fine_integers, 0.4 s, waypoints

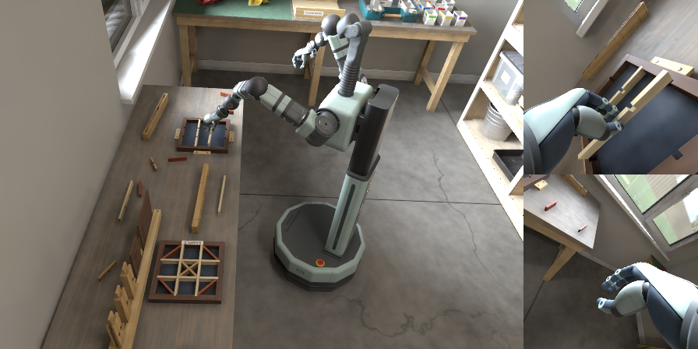R 424 -368 206, 0 0 -100, 100 0 0, 16, tips 13 25 104, 20 53 105, 5 54 105, -8 34 55. L 619 183 52, 3 -3 -100, -87 -50 -2, 3, tips 12 -29 104, 20 -45 106, 5 -46 105, -9 -36 47. Base. Camera -299 1474 1277, 31 -65 -69, -87 -49 7
42444,-36829,20610,-22198,-22203,11,1597,1257,2497,10399,1971,5348,10504,511,5360,10493,-827,3381,5518,61883,18320,5155,27121,-15704,667,342,1209,-2948,10409,1965,-4510,10552,543,-4589,10549,-860,-3596,4662,0,0,0

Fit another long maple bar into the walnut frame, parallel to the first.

42382,-36868,20622,-22204,-22209,2,1564,1271,2499,10392,1968,5299,10503,510,5309,10494,-855,3343,5547,61866,18316,5191,27362,-15686,385,0,1264,-4137,10015,1803,-3854,10329,503,-4049,10307,-856,-3505,4738,19,27,1
